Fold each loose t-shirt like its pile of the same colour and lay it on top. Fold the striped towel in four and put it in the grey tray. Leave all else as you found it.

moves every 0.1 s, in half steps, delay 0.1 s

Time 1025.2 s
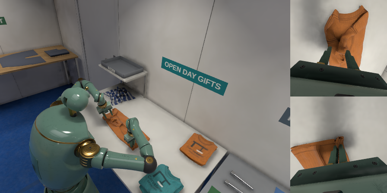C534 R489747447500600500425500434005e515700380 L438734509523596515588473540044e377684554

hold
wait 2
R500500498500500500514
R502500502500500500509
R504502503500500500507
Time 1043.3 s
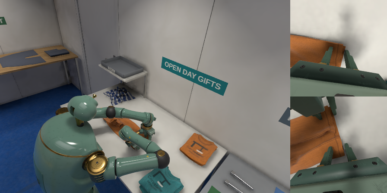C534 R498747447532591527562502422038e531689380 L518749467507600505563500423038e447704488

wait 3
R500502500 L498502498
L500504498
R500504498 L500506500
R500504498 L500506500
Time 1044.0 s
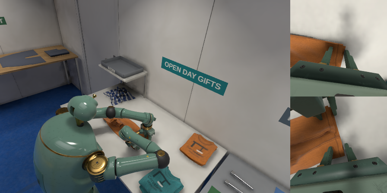C534 R498748447532591527562502422038e531689380 L518750467507600505563500423038e447704488

L498508500
R500504500 L500508500
R500506500 L500508500
R500506500498500500495 L500506500500500500495
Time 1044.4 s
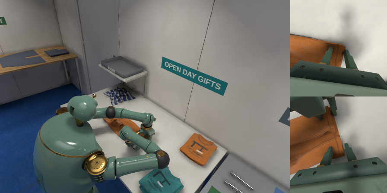C534 R498748447532590528562502422038e531689380 L518750467507600506563500423038e447704488

hold
R500506498498500500497
R502506498498500500490
R502506498
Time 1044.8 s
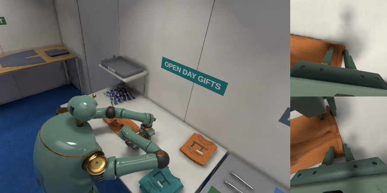C534 R497748447532591528562502422024e531689380 L518750467506600506563501422033e447704488

R502506498498500500509
hold
hold
R500506500498500498494 L500508500498500498494
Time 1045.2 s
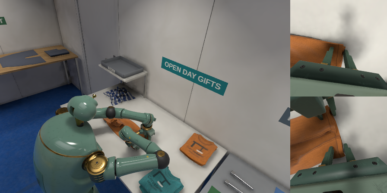C534 R498748447532591528562502422033e531689380 L518750467506600506563501422033e447704488

hold
L500506498
R502506498
R502506498498500500494 L500506498498500500494
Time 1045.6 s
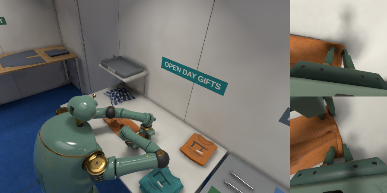C534 R498748447533590528562501422027e531689381 L518750467507600506563500422027e447705488

hold
R502506498498500500495 L502508498500500500494
hold
R502506498498500500494 L500506500500500500494
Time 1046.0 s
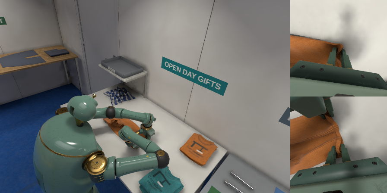C534 R498748447532591528562501422017e531689380 L518750467507600506563500422016e447705488

hold
R502506498498502500496 L500506500498500500496
hold
L500508500
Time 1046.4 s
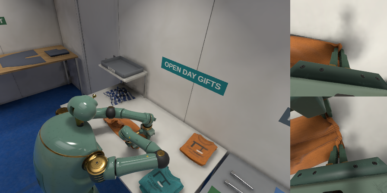C534 R498748447532591527562501422007e531689380 L518750467507600506563500422007e447705488

hold
hold
hold
R500508498
L500506500
R502506498
hold
L500508500
hold
hold
L500506500
hold
hold
L500508500
hold
hold
hold
L500506500
hold
L500508500
hold
hold
hold
hold
L500506500
hold
L500508500
hold
hold
hold
R502508498
L500506500
hold
R502506498 L500508500
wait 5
L500506500
hold
L500508500
hold
hold
hold
R500508498
hold
R502506498
L500506500
hold
L500508500
hold
hold
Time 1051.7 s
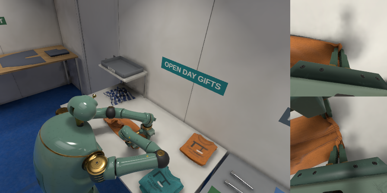C534 R498748447533591527562501421007e531689381 L518750467507600505563500422007e447705488

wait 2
R502502498 L500500500500498500500
R500496498 L500492500
R500486500500500500500 L498480502
R498476502500498500495 L496468502
R495470505 L493464505
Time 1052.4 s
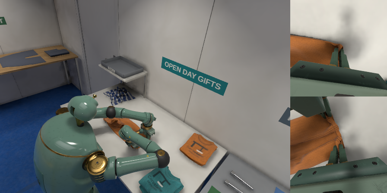C534 R498746447532591527562501421006e531688381 L518749467506600506563500423006e447703489

R491470509 L491468509
R488470514 L488470514
R484472516 L484472514
R484478514 L485478512
